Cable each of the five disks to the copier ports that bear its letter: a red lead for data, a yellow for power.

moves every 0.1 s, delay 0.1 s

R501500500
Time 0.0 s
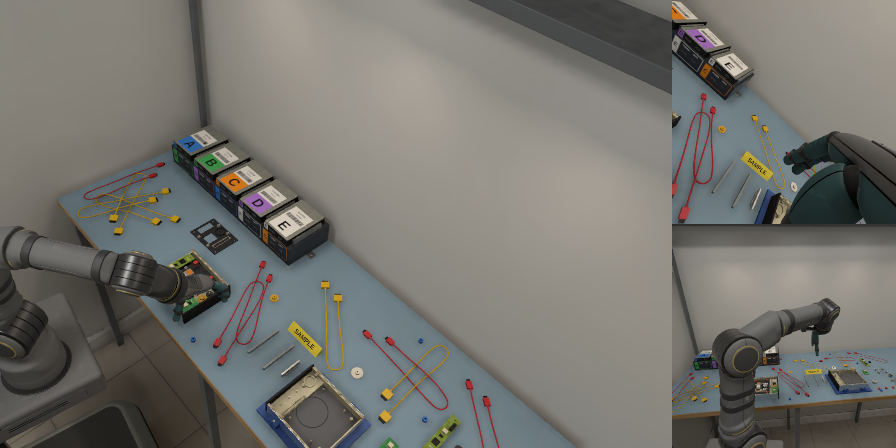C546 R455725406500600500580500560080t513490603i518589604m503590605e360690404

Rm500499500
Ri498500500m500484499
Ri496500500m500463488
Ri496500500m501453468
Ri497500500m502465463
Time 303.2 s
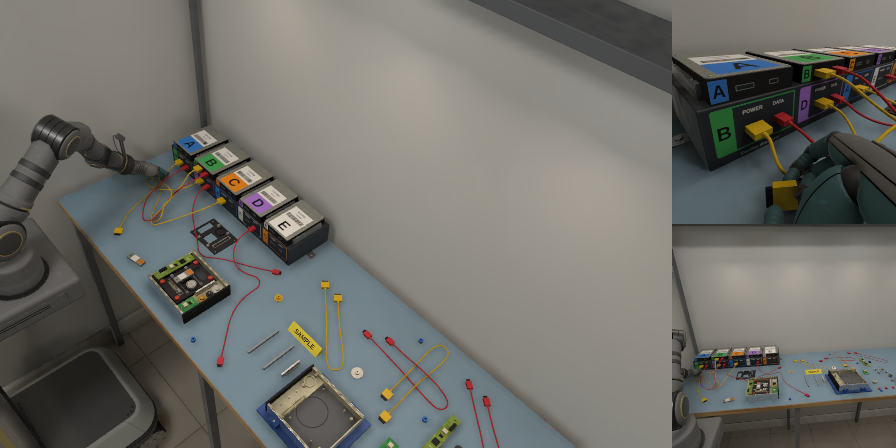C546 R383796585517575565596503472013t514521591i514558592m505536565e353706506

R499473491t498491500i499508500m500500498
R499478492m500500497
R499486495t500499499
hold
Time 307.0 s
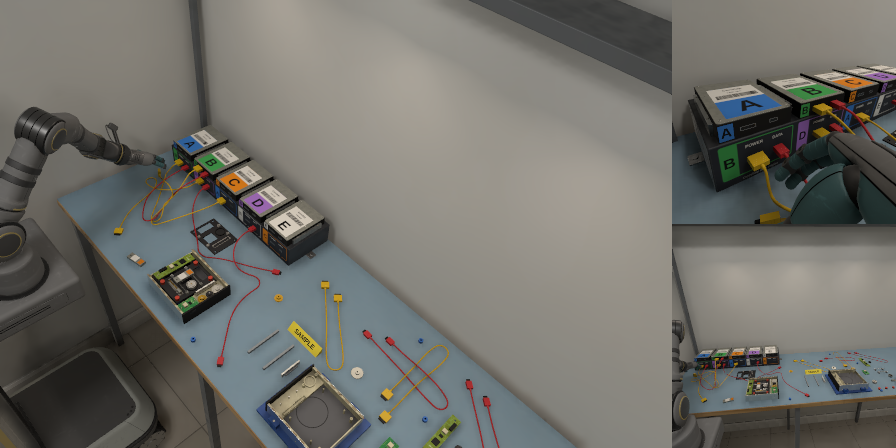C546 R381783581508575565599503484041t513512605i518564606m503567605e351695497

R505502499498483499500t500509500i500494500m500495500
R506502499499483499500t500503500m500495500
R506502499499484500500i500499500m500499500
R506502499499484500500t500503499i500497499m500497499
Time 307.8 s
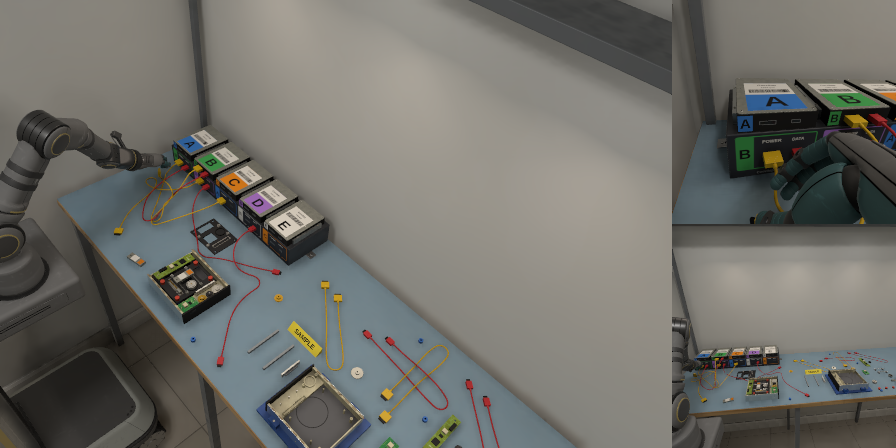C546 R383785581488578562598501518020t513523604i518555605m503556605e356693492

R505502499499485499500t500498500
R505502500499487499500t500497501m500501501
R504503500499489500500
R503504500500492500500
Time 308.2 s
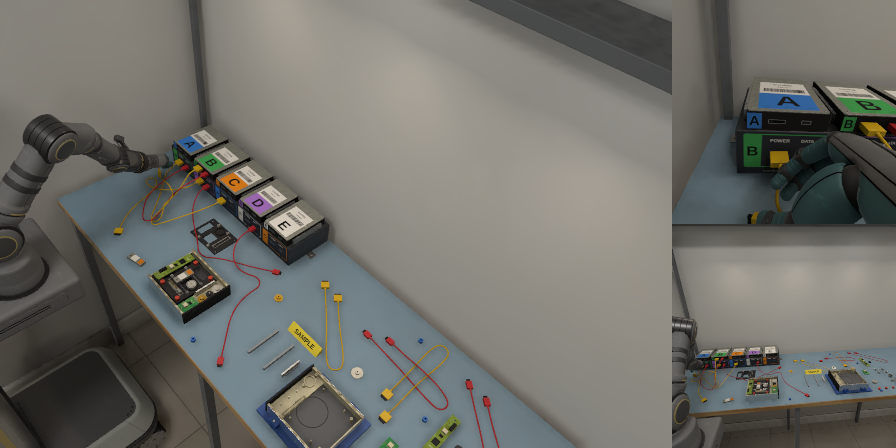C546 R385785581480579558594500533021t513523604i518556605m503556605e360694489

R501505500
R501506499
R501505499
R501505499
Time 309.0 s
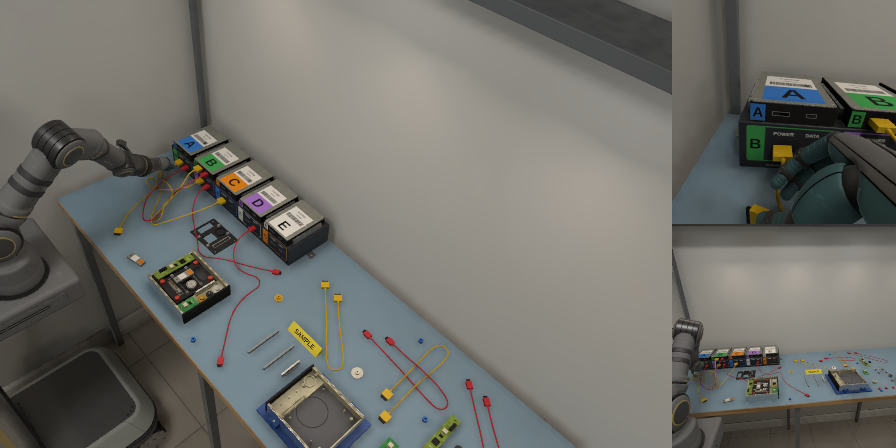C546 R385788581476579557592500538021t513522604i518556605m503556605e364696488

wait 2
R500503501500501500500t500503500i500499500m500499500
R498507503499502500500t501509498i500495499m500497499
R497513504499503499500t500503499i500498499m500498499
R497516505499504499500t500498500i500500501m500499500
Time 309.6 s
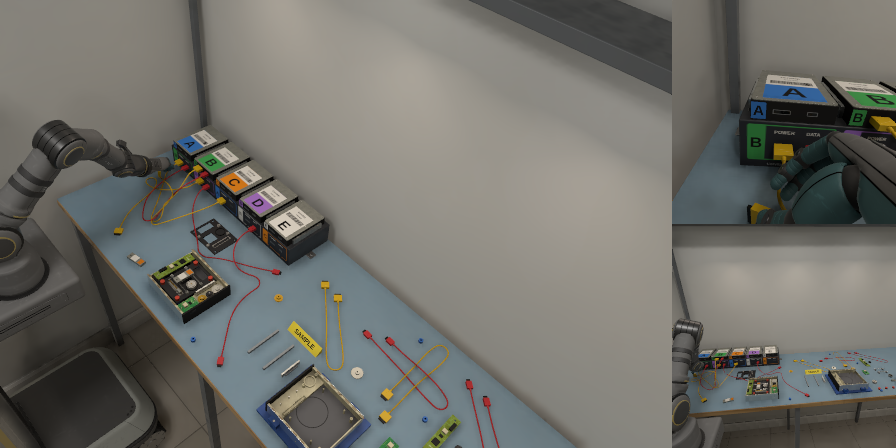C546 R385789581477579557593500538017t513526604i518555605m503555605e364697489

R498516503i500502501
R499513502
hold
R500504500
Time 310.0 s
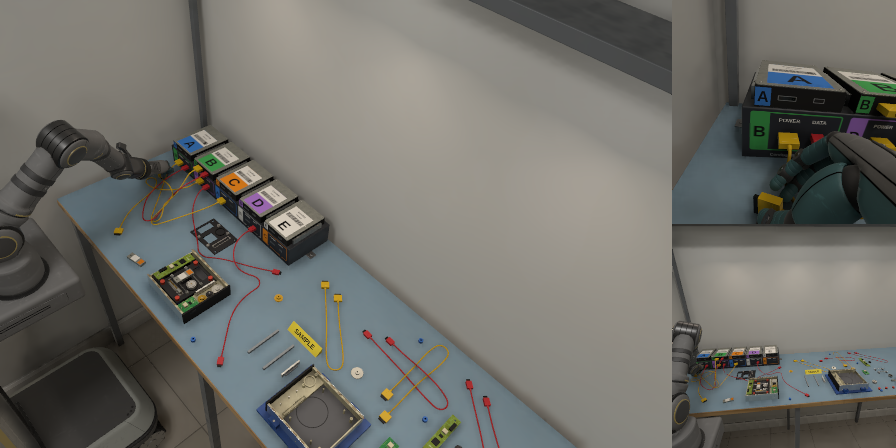C546 R384794582479579557594500535018t513524604i518555606m503555605e364700493

hold
Rm500501500
hold
Rt500502501i500497500m500497500
Rt500504500i500494500m500495500
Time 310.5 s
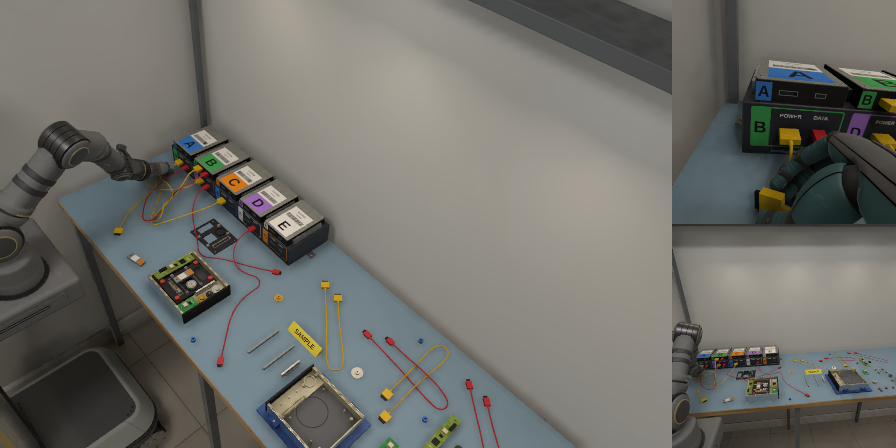C546 R384795582480579557594499534019t513524604i518555605m503555605e364700493

Rt500504500m500495500
Rt500505500i500494500m500495500
Rt500504500i500494500m500495500
Rt500504500i500494500m500494500
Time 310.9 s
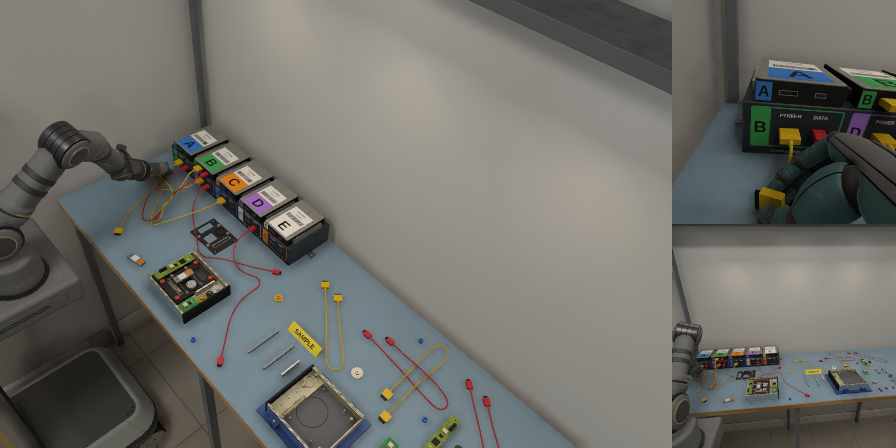C546 R384795582479579557594499534009t513528604i518549606m504550606e364700493

Rt499500500i500496500m500494500
Rt500502499i500496499m500498499
Rt501513496i499489496m500495497
Rt502524491i498484493m500493496
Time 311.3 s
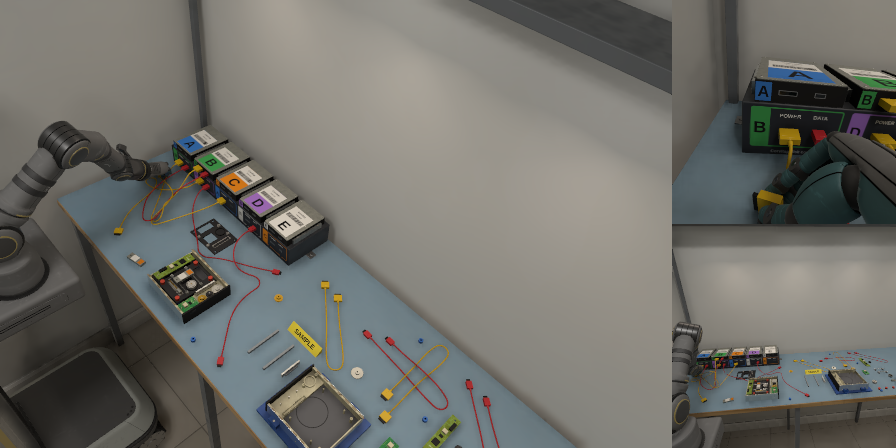C546 R384795582479579557594499534005t513527605i518545606m504546606e364700493

Rt504530487i498480490m501490495
hold
Ri496482491
Rm499490495
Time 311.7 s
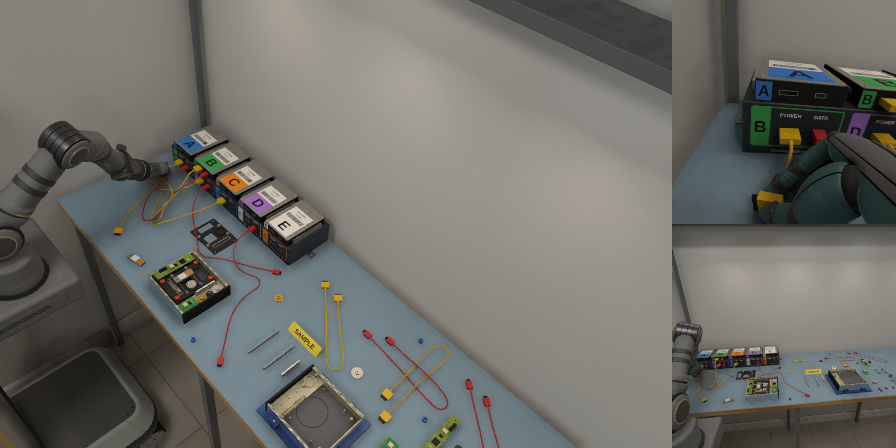C546 R384795582479579557594499535002t512530605i519543606m505546606e364700493

hold
hold
hold
R501498499501501502500t507541474i497471482m502485491
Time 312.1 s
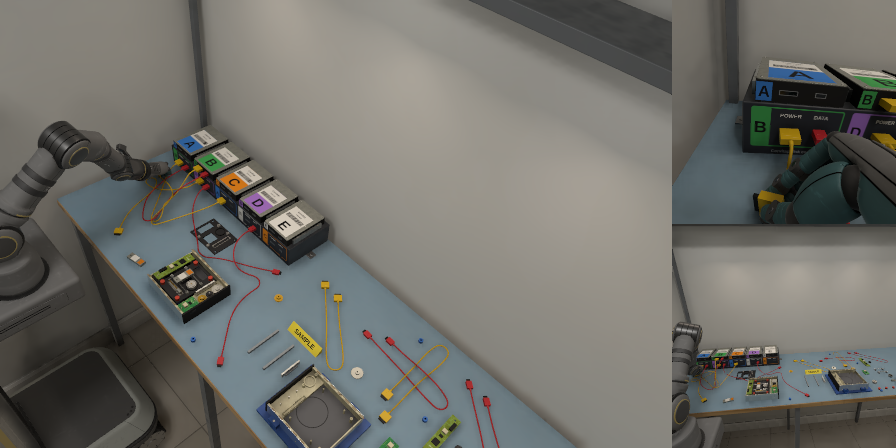C546 R384795582479579557594499535002t512530605i517544606m503545605e364700493

R501496499502504503500t511550457i496462471m502480487
R501491498504510507500t511551455i496462470
R501485497507516511500m502479486
R501482496508521516500
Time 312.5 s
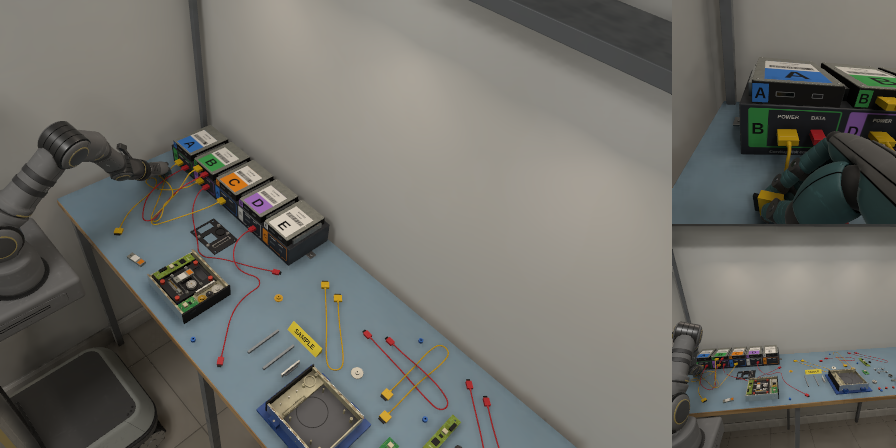C546 R384794582479578559595501531001t512531604i518544606m504545605e364700493

R502481495507524520500
R503483496505525524500
R503486497503525527500e488488496
R503488497502525529500e489489497
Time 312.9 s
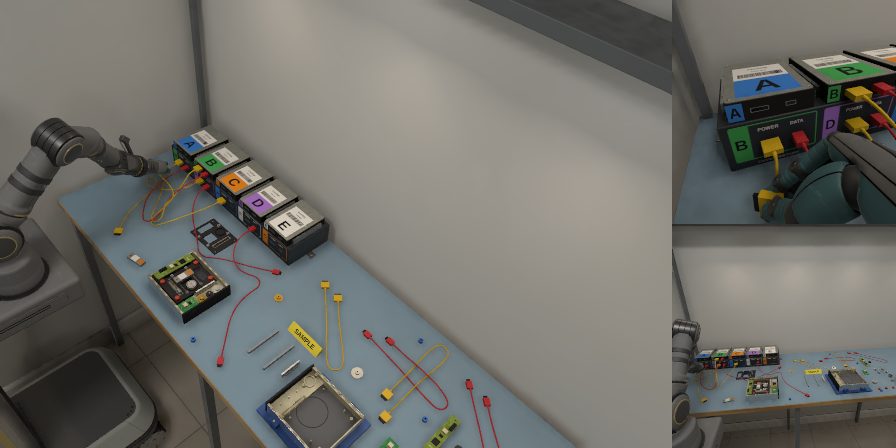C546 R384788581480570569598518510001t512531604i518544606m503545605e362696491

R503489498502525530500e493492496
R503489498502525530500
R502489499502524530500
R503489499504523531500
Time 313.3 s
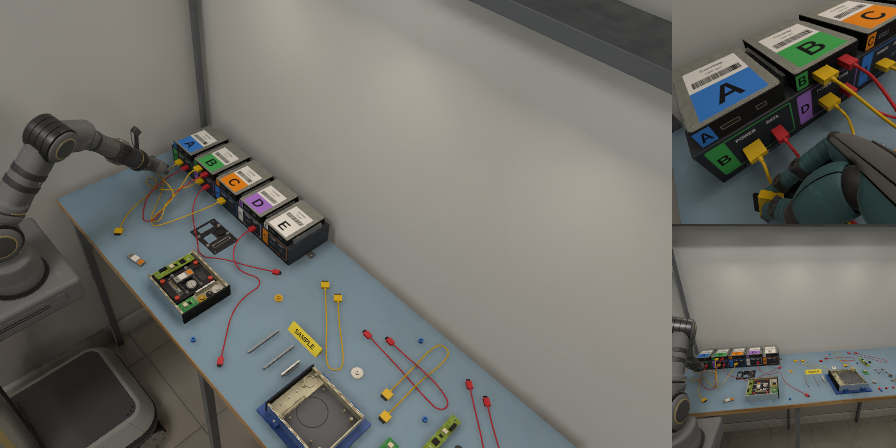C546 R385785581480562576588546486001t512531604i518544606m503545605e359694490

R503491499506521532500
R505493500510520532500
R505495501513519531500
R506496502515518531500
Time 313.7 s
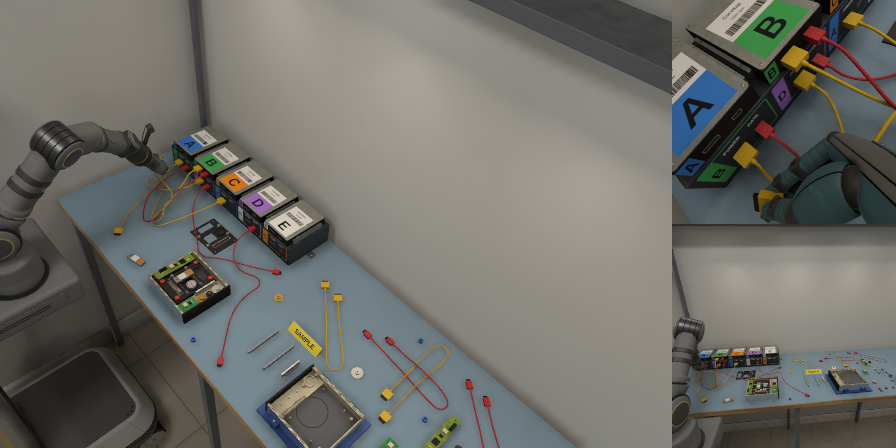C546 R386782581480551584564571472001t512531604i518544606m503545605e366695485

R507496503516518530500
R507496503516518530500
R507496504516518530500
R509497506516517528500t511550455i495461469
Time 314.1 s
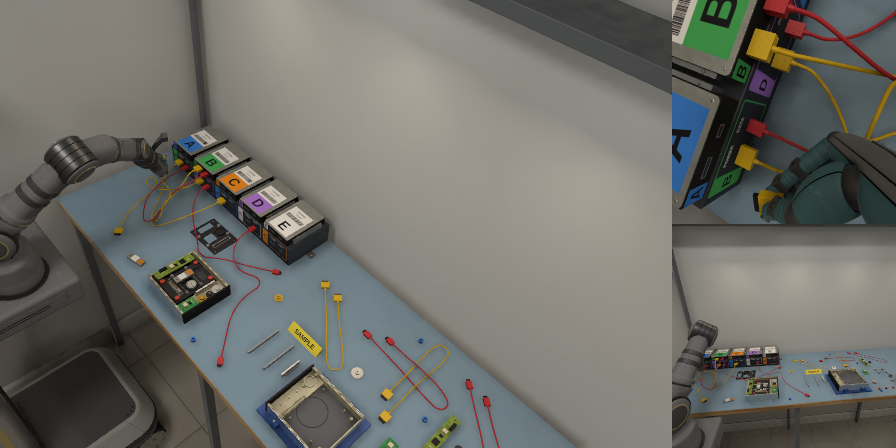C546 R388780582484531594533591475001t512531604i518544606m503545605e374700479

R511498509516517525500
R513499512514515519500
R512500512512512514500
R510501510508508509500
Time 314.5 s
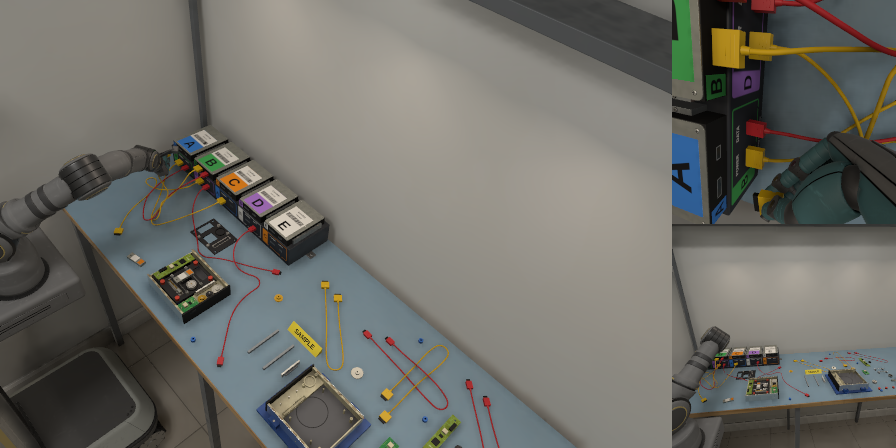C546 R391779585495512599503599488001t513531604i518544606m503545605e381707474

R507501507505505505500
R504500504503503503500
hold
hold
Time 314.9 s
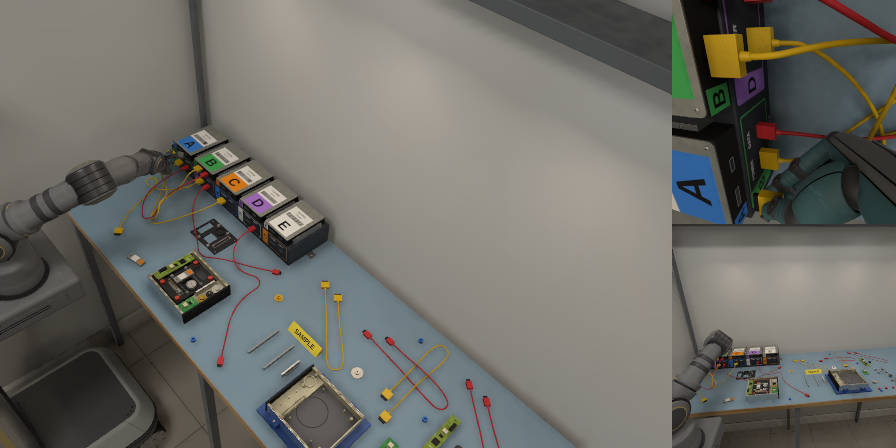C546 R394779588502505600495600495001t513531604i518544606m503545605e383711475

hold
R502500500499500499500
R504499502498499499500
R506499504496499498500
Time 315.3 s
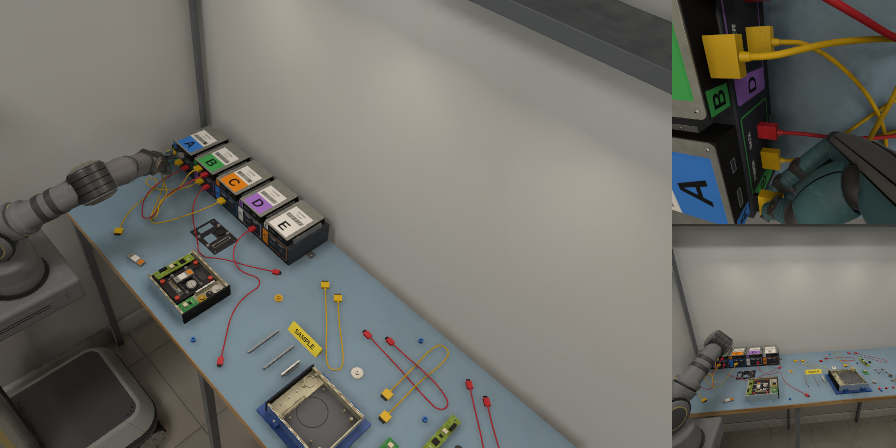C546 R394779588503505600494600495001t513531604i518544606m503545605e383711475

R508498505495499498500
R508498506496500498500
R507499505498501499500
R505499504499502499500
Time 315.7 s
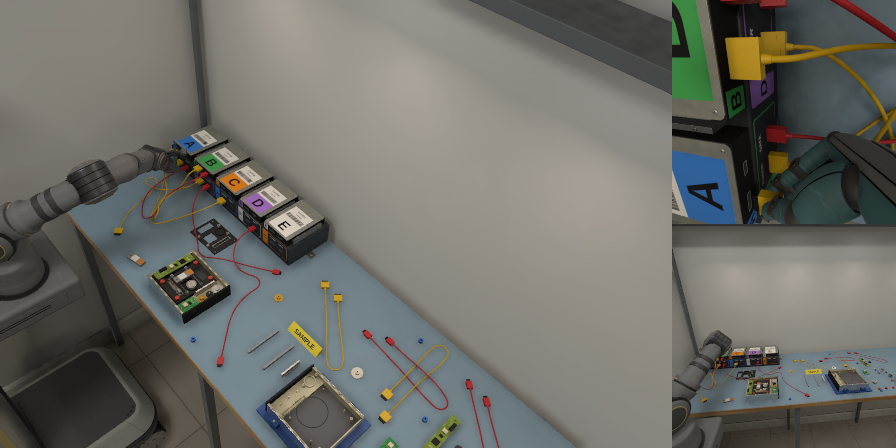C546 R397779589502509600496600491001t513531604i518544606m503545605e383712476

R504499503500503500500
R503499502500503500500
R503499502
hold
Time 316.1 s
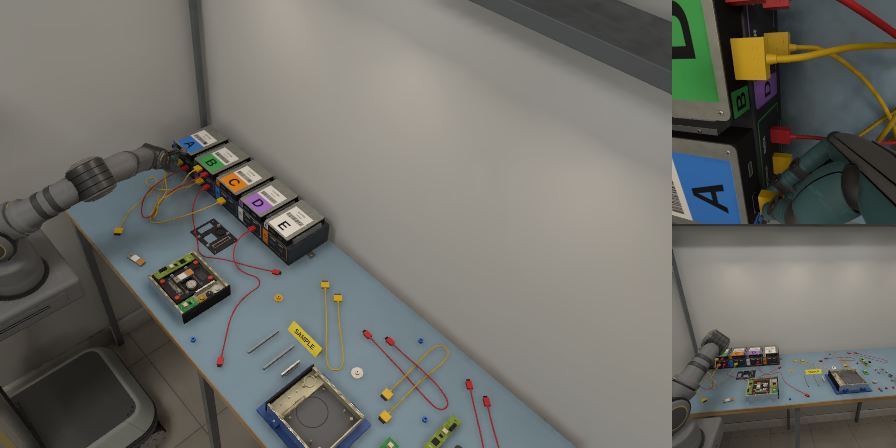C546 R397779590504510599496599491001t512531604i518544606m503545605e382711478

hold
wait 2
R502499502
R503499503
R504499504
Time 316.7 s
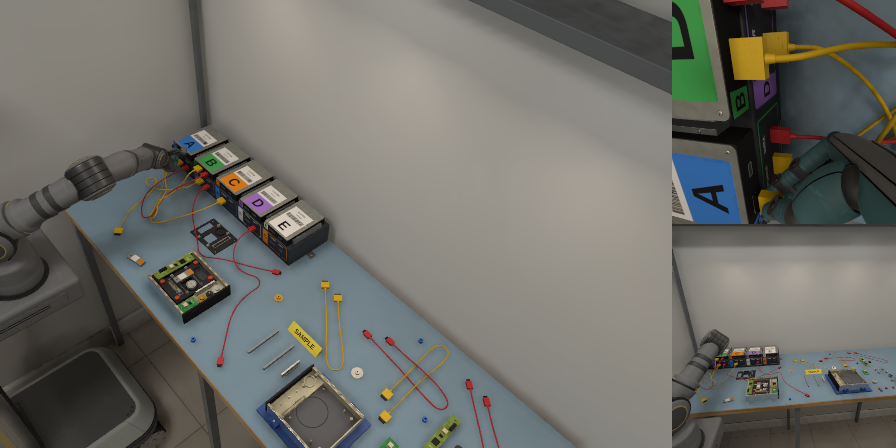C546 R397779590505510599496599490001t512531604i518544606m503545605e382711478

hold
R505499505
hold
hold
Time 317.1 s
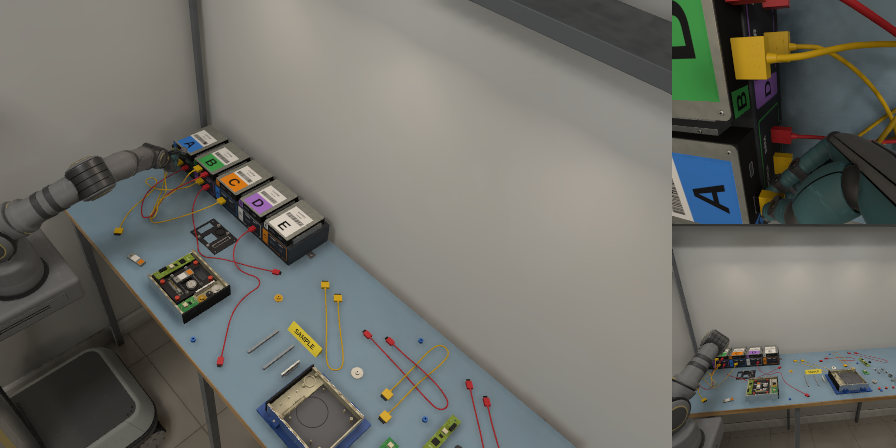C546 R397779590505510599496599490001t512531604i518544606m503545605e382711478

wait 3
R506499505
R507499507
R509499508
R509499508
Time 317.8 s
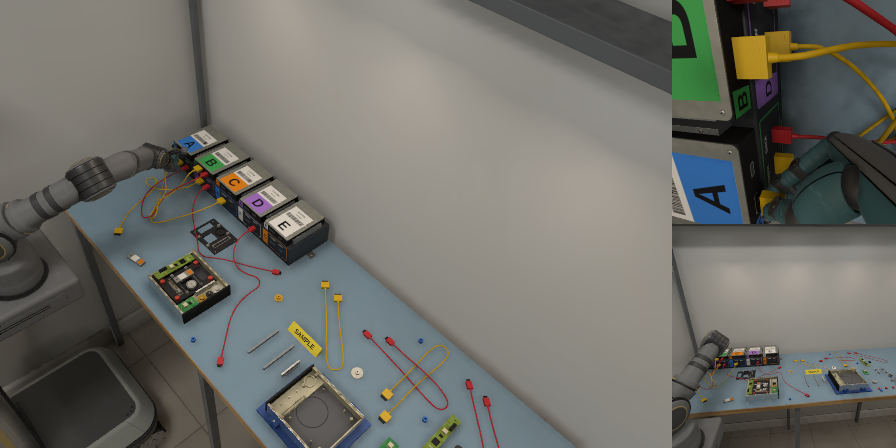C546 R397779590504510599496599490001t511531604i518544606m503546605e382712479

R509499509
R509498508
hold
R507497507t515547458i495461469m502474484
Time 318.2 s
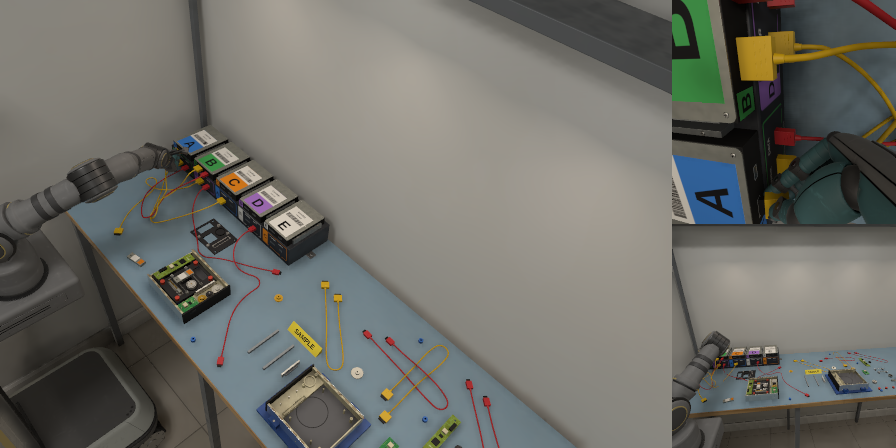C546 R398779591504510599496599490000t507534602i518544606m503549607e382713479

hold
hold
R507497507499501501500
R507496507497501503500
R507495507493501507500
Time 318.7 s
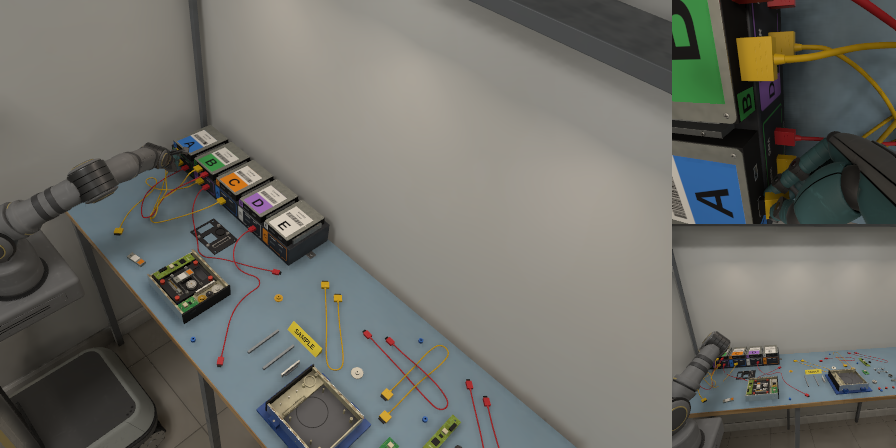C546 R398779591504510599495599490000t507534602i518544606m503549607e383713479

R506494507490501509500
R506493507489501511500
R506493507488501512500
R506494507490501511500
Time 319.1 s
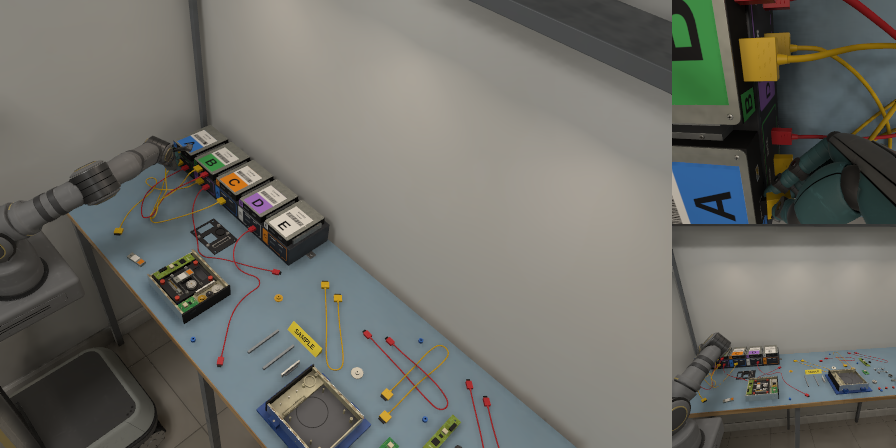C546 R398779591503520598487597481000t505536602i518544606m503550608e383715479

R506495507492501509500
hold
R505496506t518542461m502471481
hold
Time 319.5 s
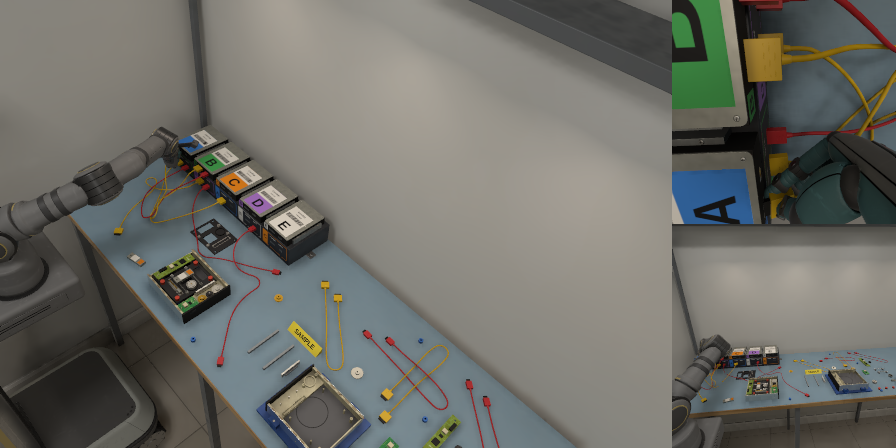C546 R399779591501530595476593471000t502540600i518544606m503552609e383718482

R504494506501500500500t523529474
Rt518517486i495467472m500475485
R505490506502500499500t518517485
Rt519518484
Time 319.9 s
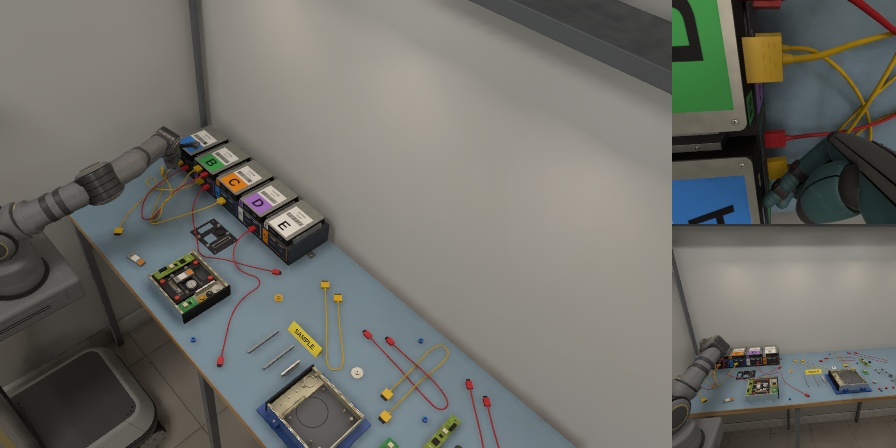C546 R399780591500533595475591469000t501559589i517537604m505547605e383719483

Rt519518483
Rt518518484i495468473m500478487
R504491505t515510493i497477483m499483490e501502499
R503491504t512489507i500500498m499497497e502503497
R502492503t509468514i501514501m500508500e503503496
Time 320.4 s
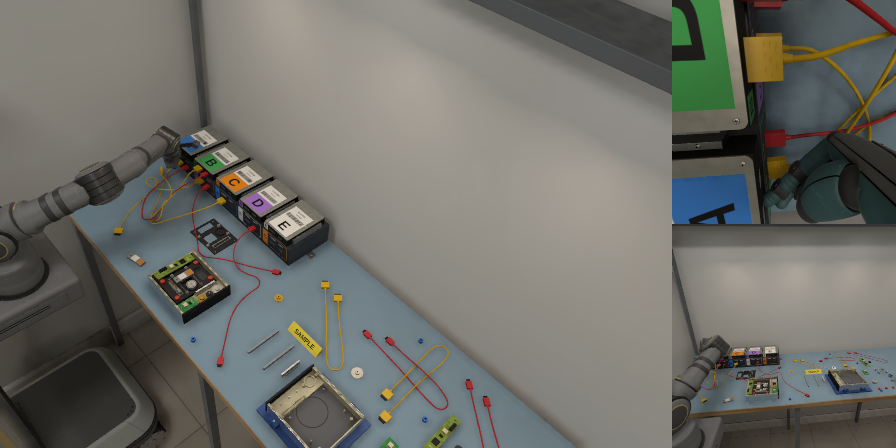C546 R399780591500533595475592468000t500559590i517539604m505546605e383719483

R500495501t508466513i501515500m500510500e503503495
R497500498t507470511i500511499
R494502495t508485505i499506500m499502501
R490501490t505491502i499512501m499504501
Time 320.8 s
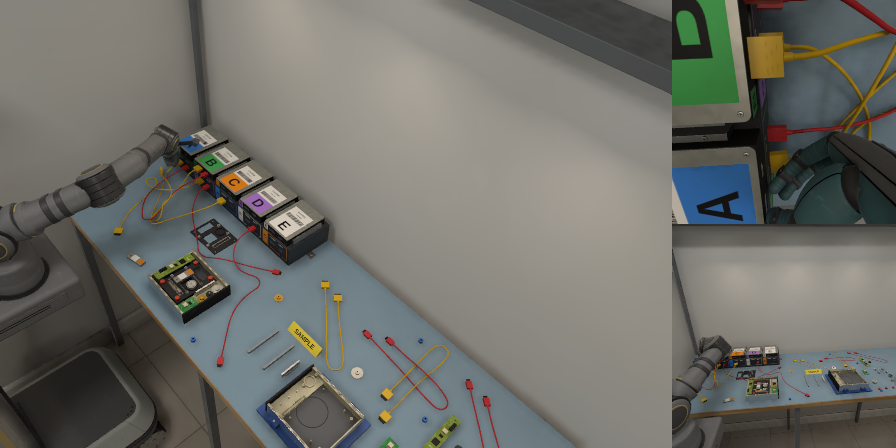C546 R399778592501531595476592470014t508527603i518553604m505556605e384719482

R487499487t504493501i500506501m499505500
R487498486i500503500m499504499
R489498488i500499500
R493499492t500499500
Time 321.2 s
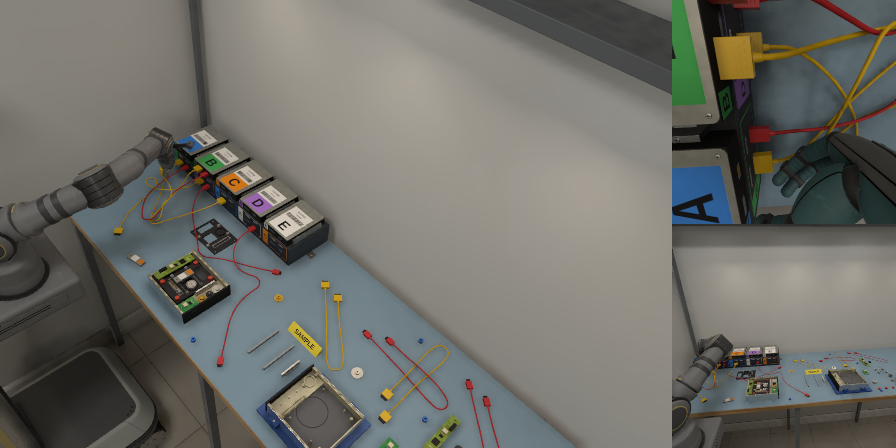C546 R395778588501530595476593471027t513520604i518560605m504559605e384717478

R496499496t500501500
Rt500501500
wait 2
R497498495
R494497490
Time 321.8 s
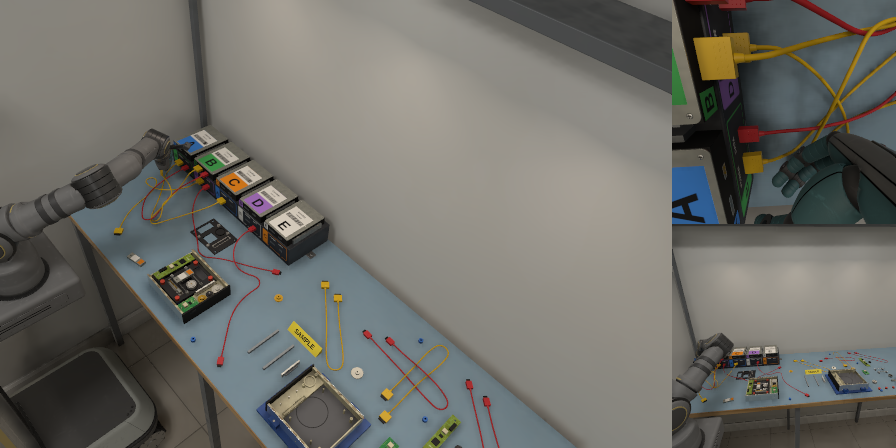C546 R394778587501530595476592471026t513520604i517559605m504559605e384715476

R487494478
R482492468
R478491456
R478491447
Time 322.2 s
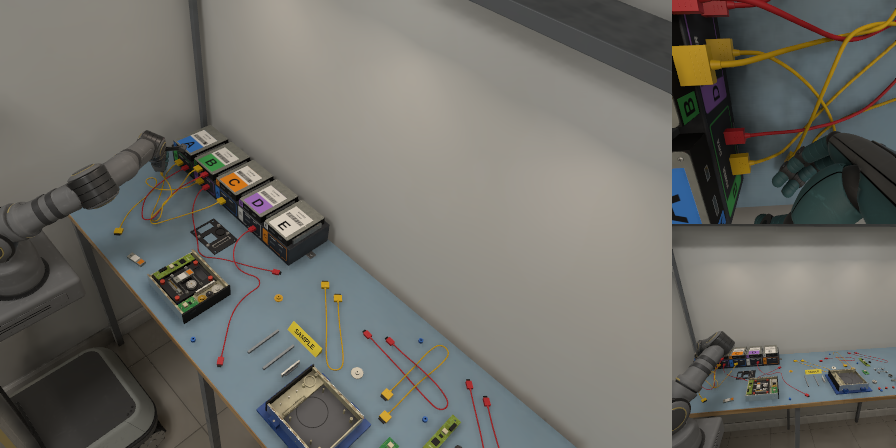C546 R391777582501530595476593471026t513520604i517559605m504559605e384711472

R482492440
R488493436
R494494438
R498495442
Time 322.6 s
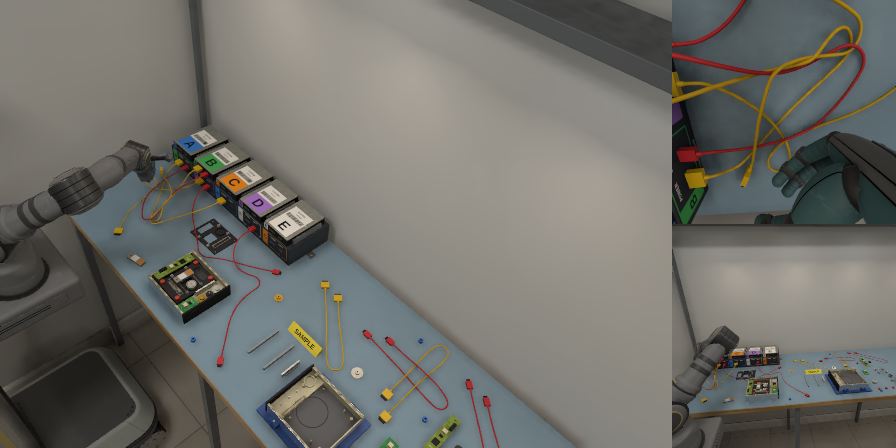C546 R385774566501530595476593471026t513520604i517559605m504559605e381703458

R500496455
R500497467
R500498481
hold
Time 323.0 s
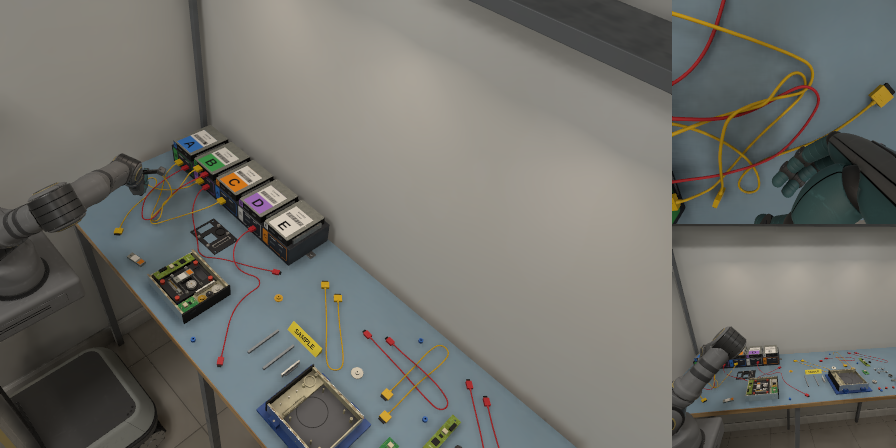C546 R384773550501530595476593471026t513520604i517559605m504559605e378701443

hold
hold
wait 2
Rt500497501i500504501m500496498
Rt500488502i499514502m500486489
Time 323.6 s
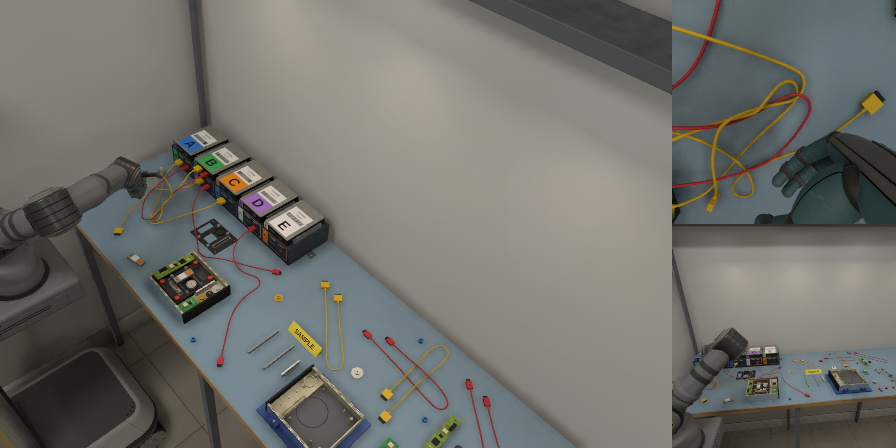C546 R384773548501530595476592471026t513520604i517559605m504559605e377701441

Rt500477501i497524501m501480475
Rt500474498i496524497m501484467
Rt500481497m501492474
Ri498507498m501499485
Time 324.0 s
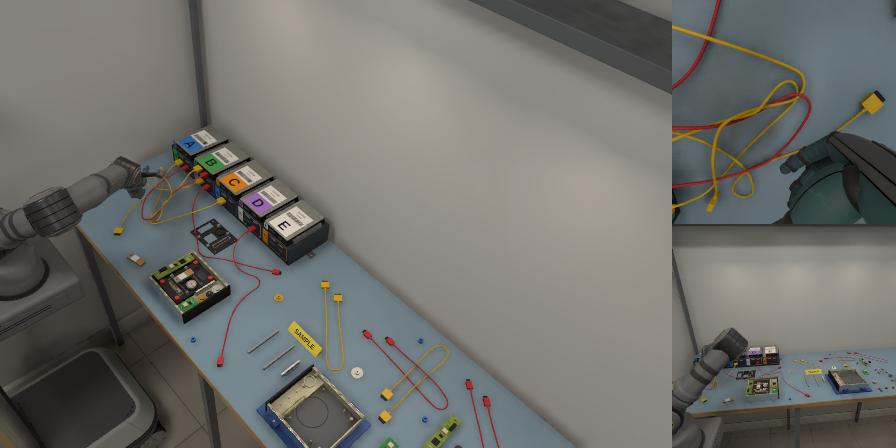C546 R384773548501530595476592471049t513499606i515582606m504539580e377701441

Rm500499493
Rm500499495
Rt500502501i500497501m500499497
R501500501500499499500t500507501i500491500
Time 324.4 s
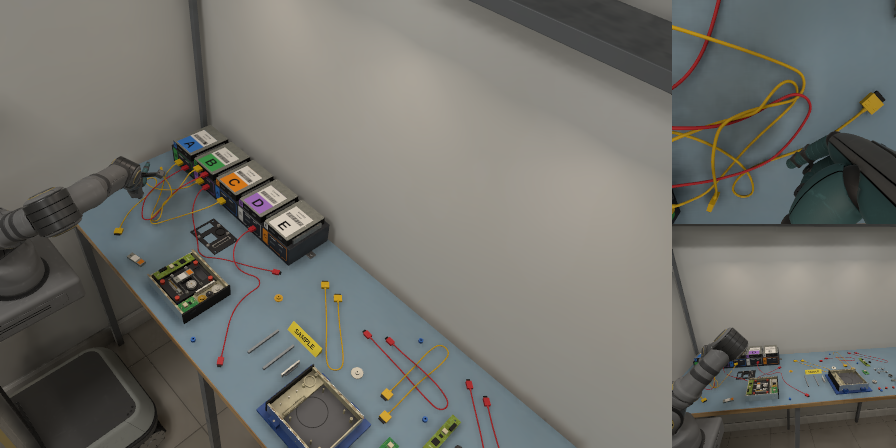C546 R384773548501530595476592471060t513490603i513589604m505537564e377701441

R501501503500497498500t500510498i500486493
R500502506499492494500t500511493i500487488
R500503509498487489500t500508494i500490488e503499513
R500503511496480484500i501491493e504499518
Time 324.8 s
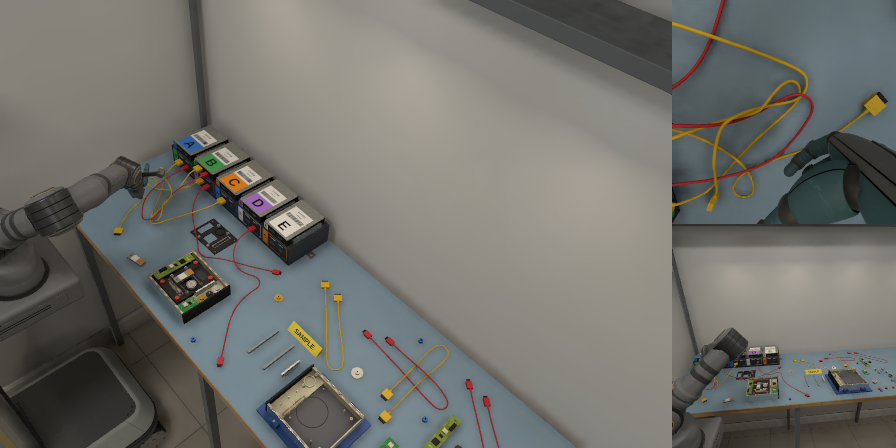C546 R384773549497531595480593469038t515504603i513571596m505537562e378702442

R500503513496475480500t496498492i501490497e505499520
R501503515495471478500i501490499e506501522
R500503516495470477500t499500488i500495500e505502523
R500503517495469476500t499507492i500495500
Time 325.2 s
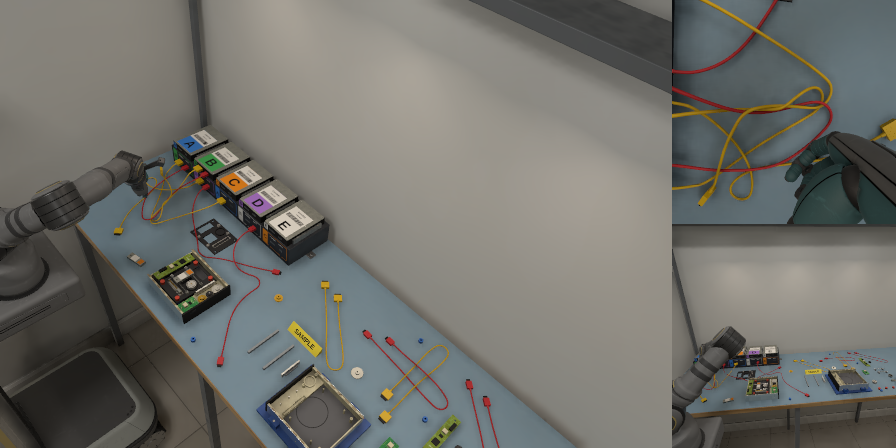C546 R383774552483536592503593464029t514507598i514561591m505537562e379701447

R499503518495469475500t500510495i500496500
R499503518495469475500t501510497
R499503518495469475500t501510499i500498500
R499503518495469476500t500503500
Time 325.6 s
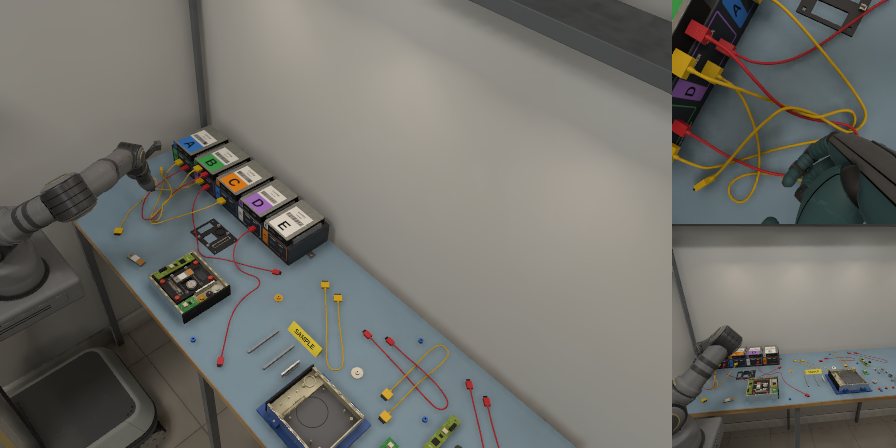C546 R383775557465547581537586466018t513516591i514556592m505537562e380702454

R499503519495469476500t500500499i501495499m500500499
R501504519495471475500t500501500i500499500m501500500
R502506519496473473500t501503500m500500501
R503507519498475470500t501504500m500500501
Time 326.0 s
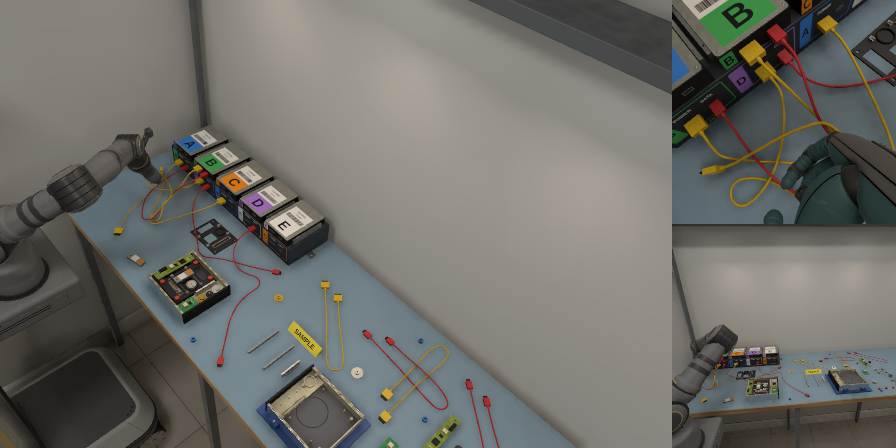C546 R382777562455562565567571478012t514520590i515553591m505536562e381703462

R505509519500477468500t500501500i500499500
R506510519501478467500t500503499i501496498m500500498
R506510519502479466500t500501500i500501500m500500499
R507510519502480466500m499500500
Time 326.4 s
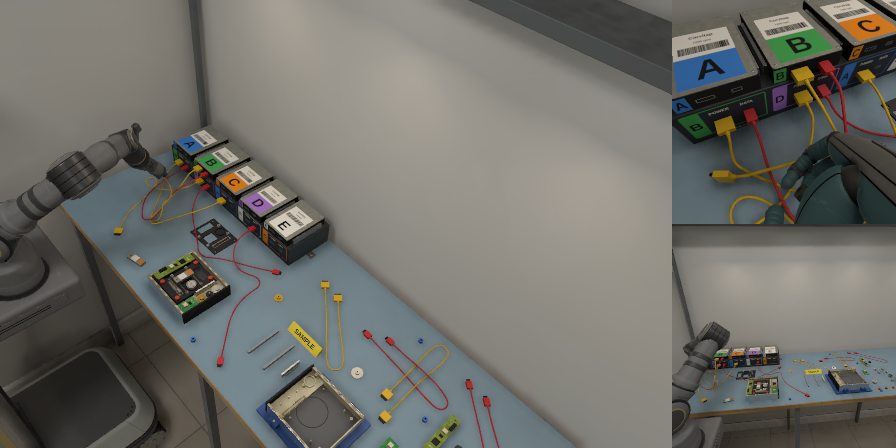C546 R384780567463576553589546497009t514523590i515553591m505536562e377700470

R506510518502480467500m500500501
R506509517502482470500
R505508514502484474500
R504505511502489481500
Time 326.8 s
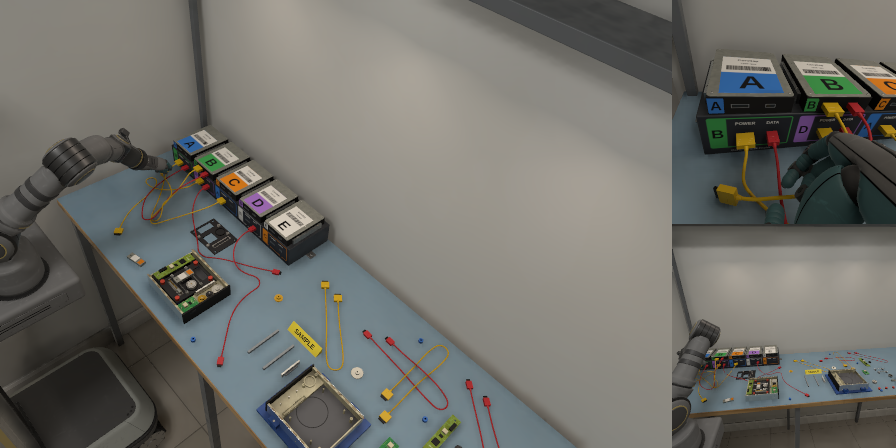C546 R386784573480585548598513517009t514524590i515555591m505536562e373699477

R502503507501493488500
hold
hold
R501500500
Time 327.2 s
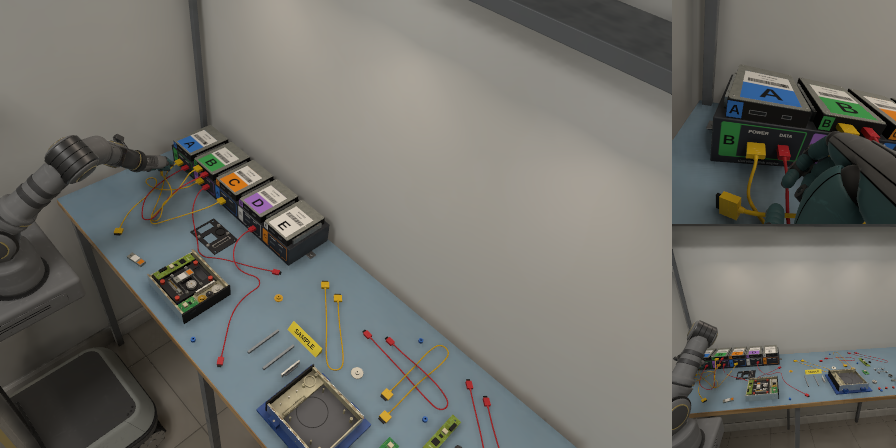C546 R387785575489587547596497527009t514524590i515555591m505536562e373700481

hold
hold
R500502502499499500500t500502500i500497500
R500506506497497500500t500501500i500499500
R499513512493495500500t501504499i501497499m500500499
